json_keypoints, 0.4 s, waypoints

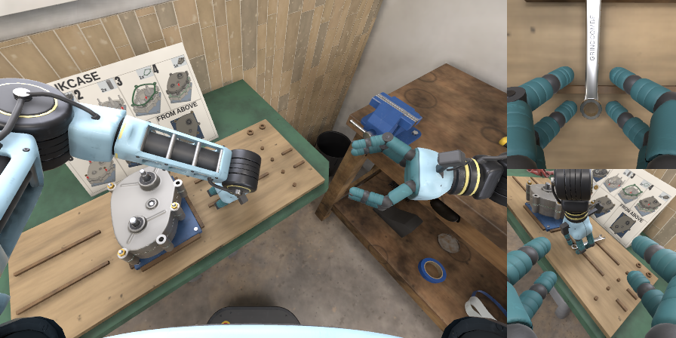R 365 -191 253, 26 93 -27, 93 -16 34, 70, tips 18 -43 129, 19 43 130, -19 43 129, -19 -43 130. L 438 65 41, 31 20 -93, 54 -84 0, 30, tips 18 23 131, 19 -23 131, -19 -22 131, -19 22 131. Base. Head 0 55. Camera 125 -2 604, 57 0 -82, 0 -100 0
{"right": {"points": [334.4, -302.2, 284.9, 323.8, -183.7, 237.5, 406.9, -197.9, 268.1], "thumb": [18.5, -43.0, 129.3], "index": [18.6, 42.9, 129.6], "middle": [-18.6, 43.3, 129.5], "ring": [-18.6, -42.9, 129.6]}, "left": {"points": [400.1, 40.9, 151.9, 451.3, 44.3, 40.6, 423.9, 86.5, 40.6], "thumb": [18.4, 23.3, 131.2], "index": [18.6, -23.2, 131.2], "middle": [-18.6, -22.1, 131.1], "ring": [-18.6, 22.1, 131.0]}, "base": [0.0, 0.0, 0.000], "head": [0.000, 0.961]}

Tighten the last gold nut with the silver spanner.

{"right": {"points": [334.6, -302.0, 285.0, 324.1, -183.5, 237.5, 407.1, -197.8, 268.0], "thumb": [18.5, -43.2, 129.9], "middle": [-18.6, 42.6, 129.8]}, "left": {"points": [415.0, 50.9, 154.9, 452.2, 46.2, 38.3, 425.6, 87.2, 38.4], "thumb": [18.4, 22.3, 131.2], "index": [18.6, -22.2, 131.2], "middle": [-18.6, -21.9, 131.1], "ring": [-18.6, 22.5, 131.0]}, "base": [-0.1, 0.1, 0.001], "head": [0.002, 0.961]}
